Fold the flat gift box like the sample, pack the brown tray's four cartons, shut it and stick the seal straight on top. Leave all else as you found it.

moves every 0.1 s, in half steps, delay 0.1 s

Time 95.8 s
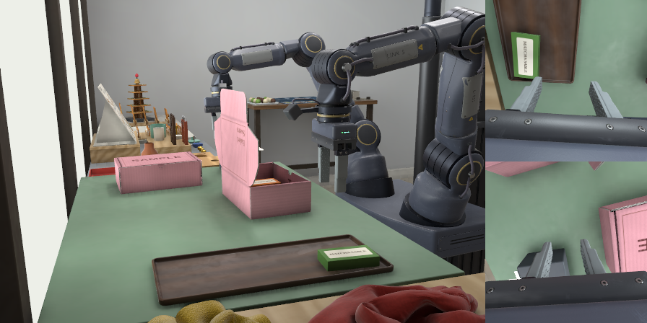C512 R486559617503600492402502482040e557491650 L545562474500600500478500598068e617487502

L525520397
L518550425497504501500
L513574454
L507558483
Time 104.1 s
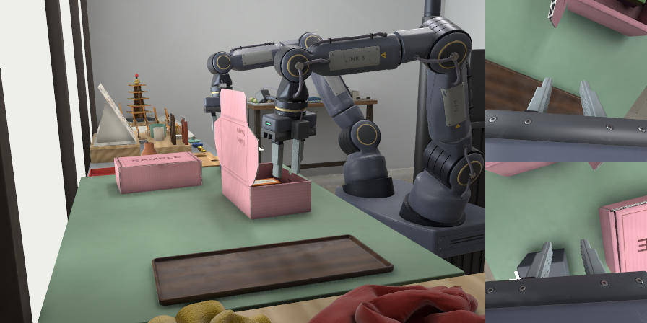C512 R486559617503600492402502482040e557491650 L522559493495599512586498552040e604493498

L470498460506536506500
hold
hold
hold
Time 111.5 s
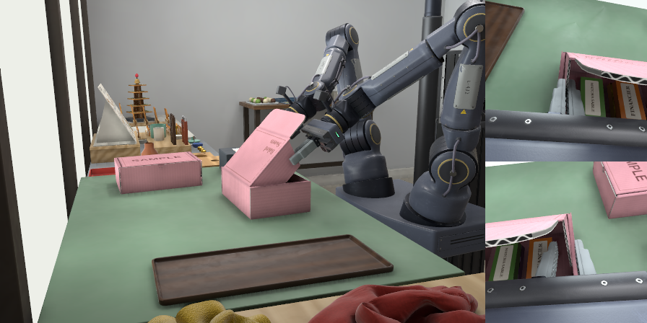C512 R513559585423559474470502595024e588484660 L529560532424559473465498594002e629481515

R529456521530476504500
R508470518544464507500
R495478516548460509500
R493480517552456509500
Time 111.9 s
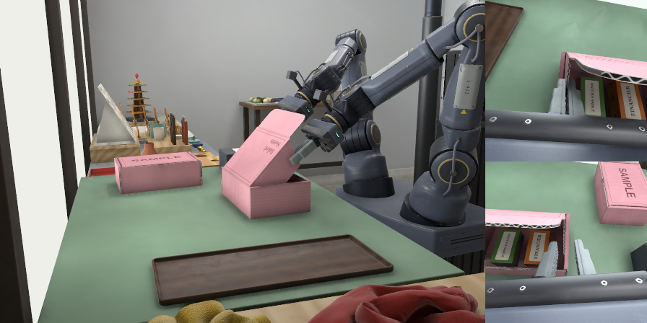C512 R519549589425561474457485589024e597488670 L529560532424559473465498594002e629481515

R493482517552456509500
R493482512551456511500
R494482510551456511500
R493480508550456510500
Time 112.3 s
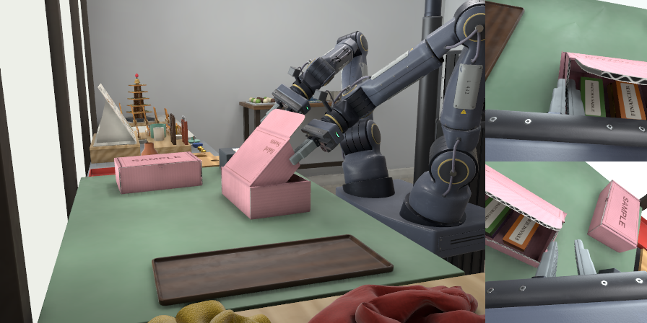C512 R518546592429565474435453560024e598489673 L529560532424559473465498594002e629481515

R495480504550454510500
R497480501550456510500
R499480495550454510500
R500482488543458509500
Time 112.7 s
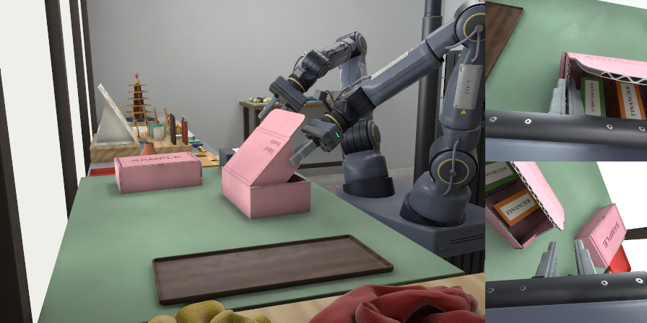C512 R516542593432569476427434517024e597489673 L529560532424559473465498594002e629481515

R504484481537462508500
R513488457528472507500
R525494424514486504500
R533498402
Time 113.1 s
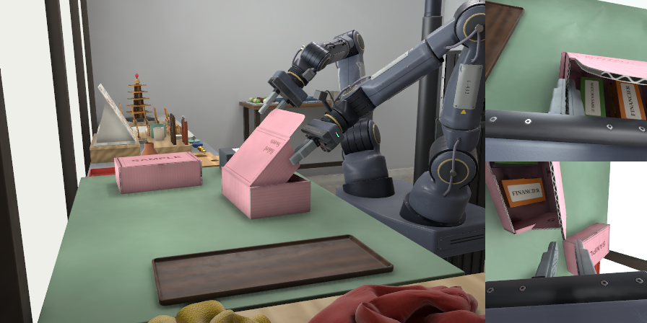C512 R517539589434572477432430479024e594488670 L529560532424559473465498594002e629481515

R535500398
R527500425
R515500462
hold
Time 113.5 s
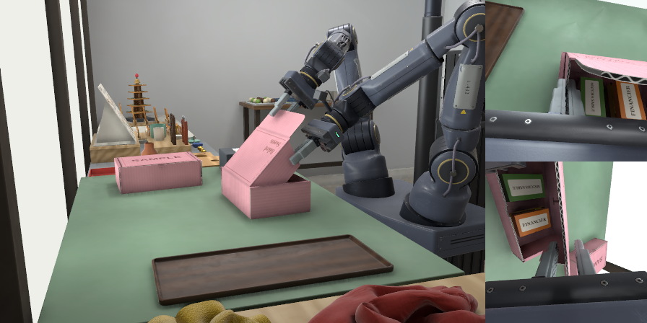C512 R524539570434572477432431476024e586483656 L529560532424559473465498594002e629481515

R502498501
R502498501500500500476 L502500501502500501522
hold
hold
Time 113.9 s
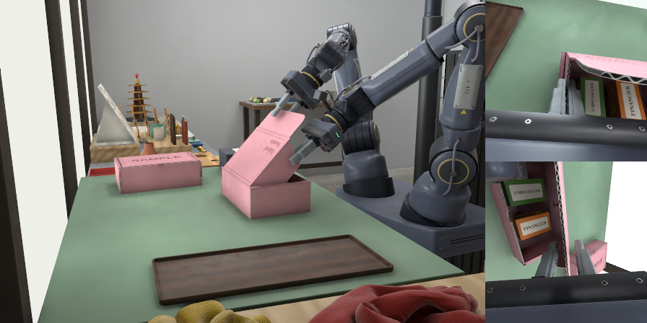C512 R524538569434572477432430477024e585483656 L529560532424559473465498594002e629481515

hold
hold
hold
hold
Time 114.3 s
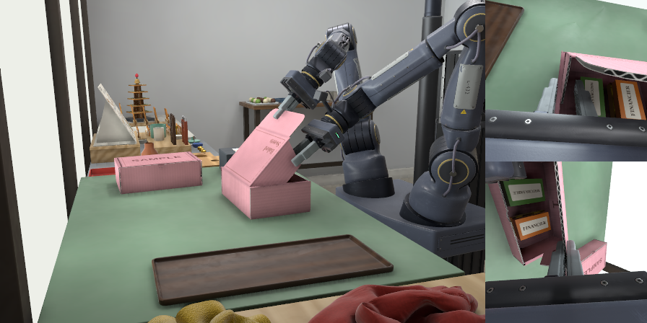C512 R524538569434572477432430477002e585483656 L529561532424559474465497594024e629481515

R502502501499500502500 L512486503
R503502502498500503500 L527468509
R503502502499500506500 L540456514
R503502502499500506500 L545454514
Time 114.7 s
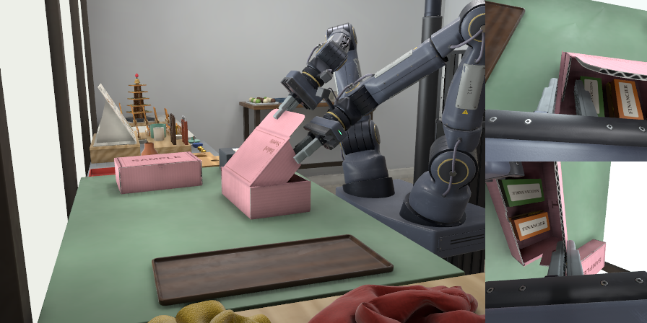C512 R524538569433570477433429477002e585483656 L532558533424559474465497594024e633482513

R503504502497500510500 L541466484
R503506502495500518500 L538482439498498499536
R505508503493500524500 L527492412501500494500
R506508501492500526500 L508496414504500486500
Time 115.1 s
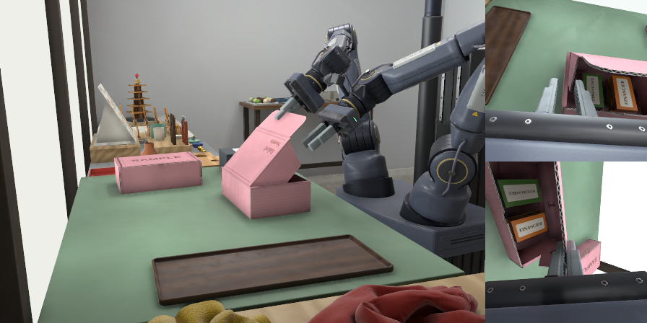C512 R525539569428564475439423479002e586483657 L540551529424559473465497594024e647485508

R505508503492500526500 L481498436507500476500
R503508502491500527500 L460500461509502468500
R503508502491500527500 L448498477511502465500
R503508502491500527500 L445498483511502465500
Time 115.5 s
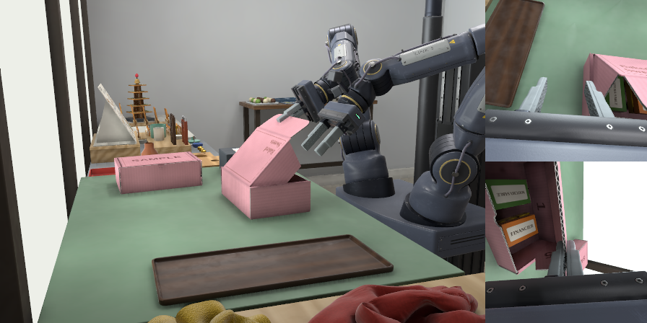C512 R526541570417549471454413484002e586483658 L538550515434571477465498594060e649485508

R502508501492500526500 L447498484509502464500
R502506501492500526500 L449498485509502464540
R503508502491502527500 L445498491511502465500
R503506502491502527500 L443502499511502465500
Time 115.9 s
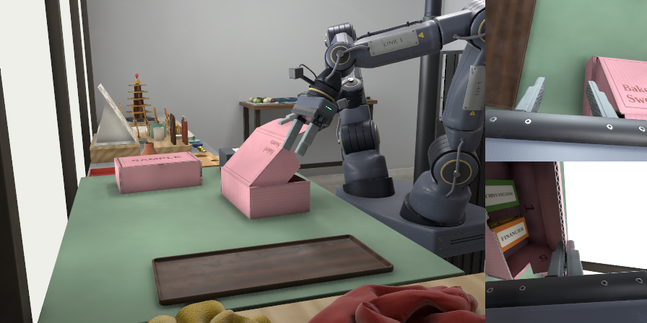C512 R526543570410531469471405490002e584482653 L527550511455588484466500594060e630482513

R502506501491500527500 L437508517512502468500
R502506501491500527500e482494434 L431514536511502469500
R502506501491500527500 L430520557509500473500
R502506501491500527500 L431526571506500478500
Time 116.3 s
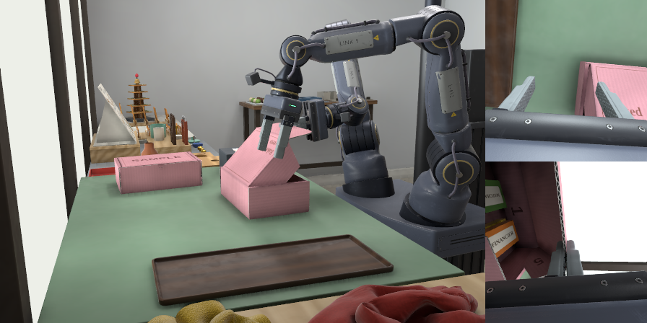C512 R527545570406512468489401496002e581481642 L513552514477597492467500595095e605485517

R502506501491500527500 L435528580505500482500
R502508501491500527500 L438530580506500485500
R502508501492500526500 L442534577506500485500
R500506500491502527500 L445544575505500487500
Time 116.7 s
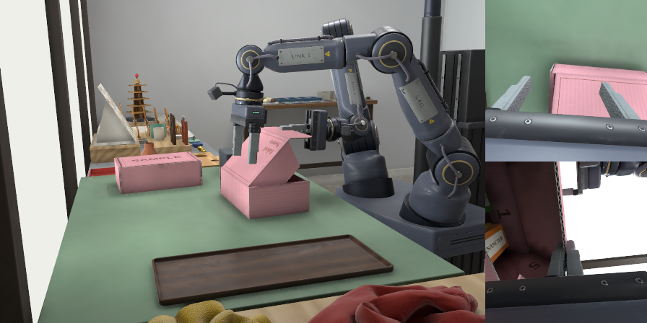C512 R527546570406493467507400503002e576481625 L499558530492600497467500595100e582496525

R500506500491502527500e478532390 L460558562503500490500
R500506500491500527500 L477570544
R500506500491500527500e487544398 L499564534501500498500
R500508500492500526525e521548387 L519546527
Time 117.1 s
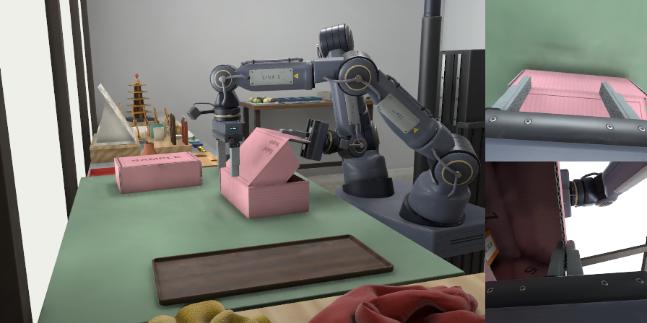C512 R526548570409474468525404509002e571488603 L490570543500600500467500595100e568508533

R499514497496500511500e557528413 L522522517
R495526497505500487538e565496471 L513506505
R489536496512502468500e548470530
R488534497514502460538e523456573
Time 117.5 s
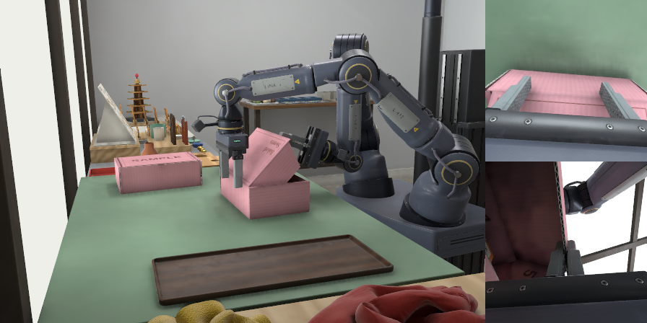C512 R526551569411466469532406511012e579493588 L493576546500600500467500595100e569506534

R491528499512502459500e509452597 L505500503
R495526501515500458515e506454610
R499526502515500458500e507460617
R501524503515500458500e505470616
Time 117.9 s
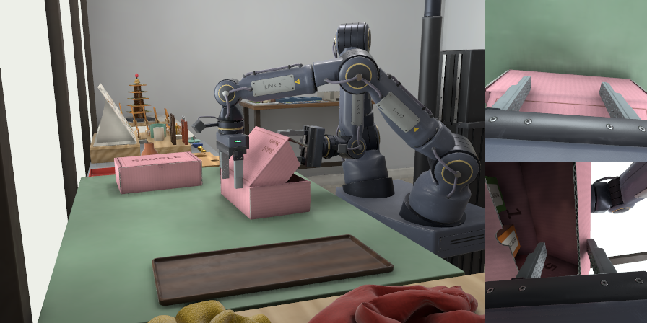C512 R524557569406494468506400502060e583484604 L493577546500600500467500594100e569506534

R503522502513500457500
R505520503513500457500
R508520502514500460500
R510518503514500460500
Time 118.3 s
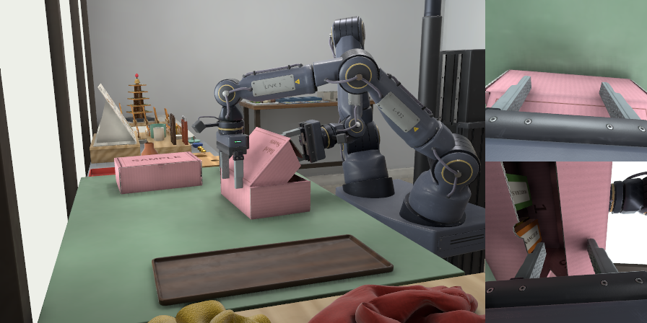C512 R524561569408522469479403493060e584479625 L493577546500600500467500594100e569506534

R510516503512500459500
R511514504513500457500
R512516503512498459500
R517518503512498459500
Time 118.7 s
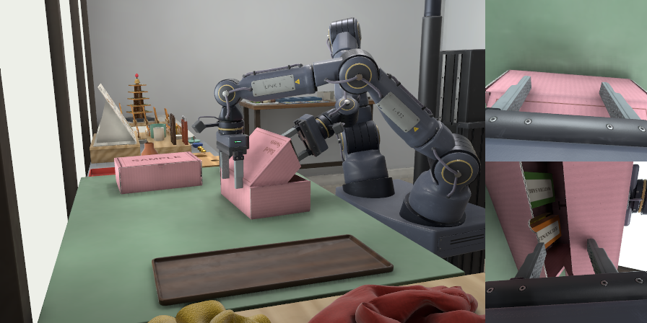C512 R526564570417549473453413484060e585480640 L493577546500600500467500594100e569506534

R521530503511498465500
R523544504507498476500
R525558505504498486500
R527564506
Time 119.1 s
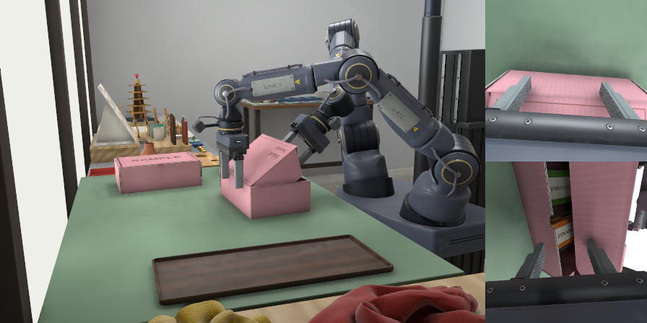C512 R530569571430568477436427478060e584480644 L493577546500600500467500594100e569506534

R521552503500500496500
R512524500
R505506499
hold
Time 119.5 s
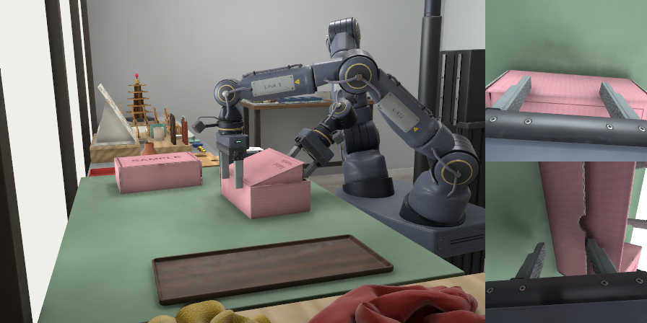C512 R533579572432570478434429478060e583479637 L493577546500600500467500594100e569506534

R504500498499498497466
R511480513500498500500 L503478502
R521446535499496502500 L502446501500500500500
R512438567 L517430507
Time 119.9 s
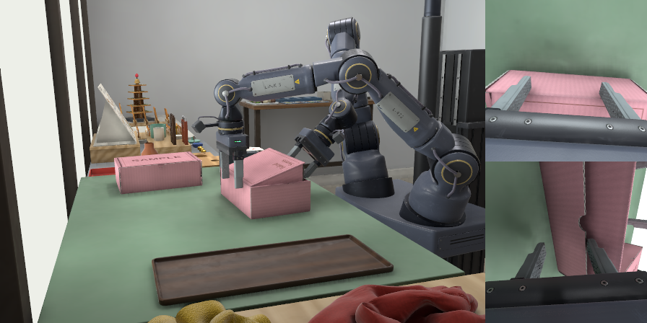C512 R534578573432570477434429477060e584480639 L493576546500600500467500594100e569506534

R489456591 L542440515
R470474600 L563460522
R465478602e535566631 L570470522
R468480604e543580626 L572472523
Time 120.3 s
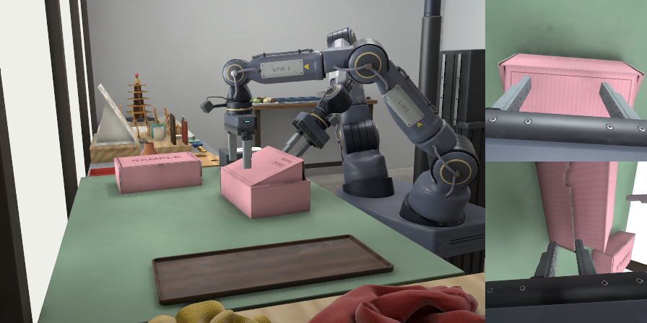C512 R532568590432570476434428477026e589488669 L500564549500600500467500594100e577499534

R476484606501500503500 L576472525
R493488609499502506500 L577476526
R512494611498504508500 L578484524
R530498609498504511500 L567510520
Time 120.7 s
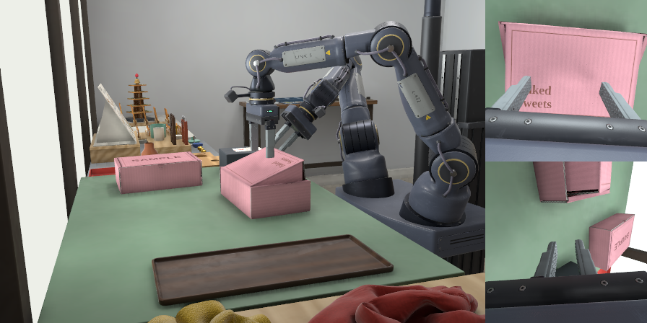C512 R526565612431568475435427478026e601507695 L515559555500600500467500594100e590490532

R538502607497504512500e614686566 L551540515
R541504605497504512500e618700536 L532556509
R541504602498504511500e619690497 L516552505
R539504596498504511500e625656459 L507546500e495504501
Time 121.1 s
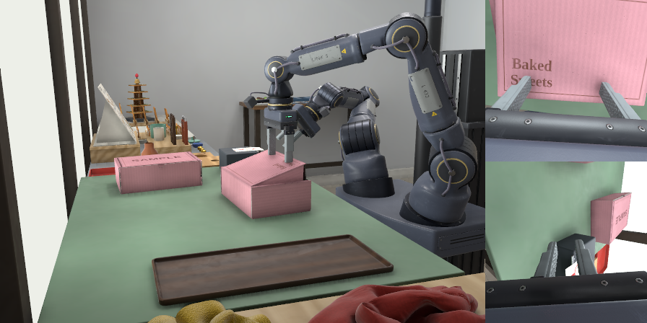C512 R533566635426562475441422481026e623544710 L525565558500600500467500594100e596486531

R535502584499504509500e620602435 L503536499e492504507
R531502575499504509500e630534406 L501530498
R509506553497504512500e605490413 L499510497
R482510531496504519500e564476440 L496484495500500500460
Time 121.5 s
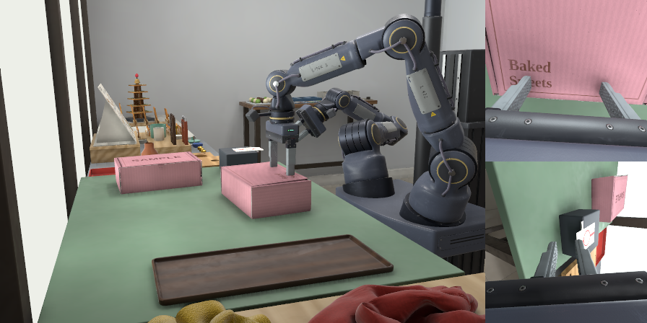C512 R540567653421557476446418484026e650568697 L526573559500600500467500594100e595487532

R465514517494504522500e531484470 L481456489500500500460
R463516513494504522500e510492487 L464434479500500500460
R461514508494504522500e503488499 L442436464
R459514504496504523500e494474506 L425452454
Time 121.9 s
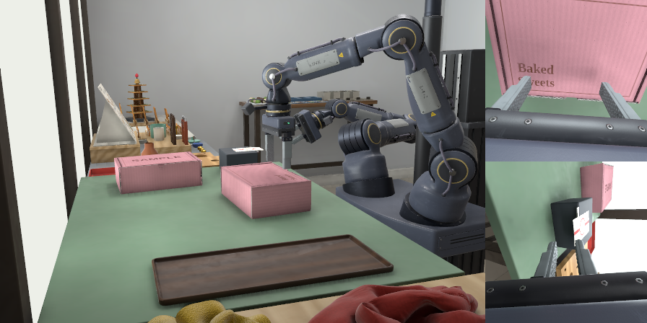C512 R534570659414544476457410489026e659564689 L522566557500600500467500594099e594487532

R457512498497502521500e482454515 L423468453500500500460
R458512497496502519500e469428522 L430474457500500500460
R463508492495502516500e463416525 L443478463500500500460
R483502490497500510500e475438511 L469486478
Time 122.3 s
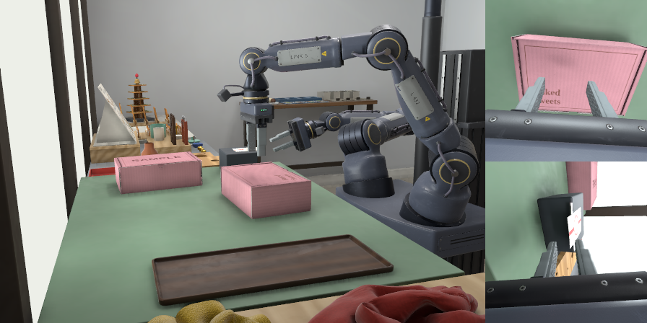C512 R525573659408530477471405493026e655555692 L507557548500600500467500594060e584494532

L491494492
R503498499
hold
hold
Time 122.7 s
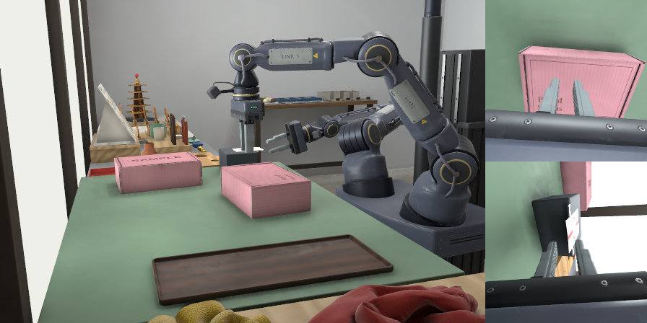C512 R523574658406526476475403494026e652548694 L503556545501600500467500594020e580496532

hold
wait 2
R502498497 L502498497
hold
hold
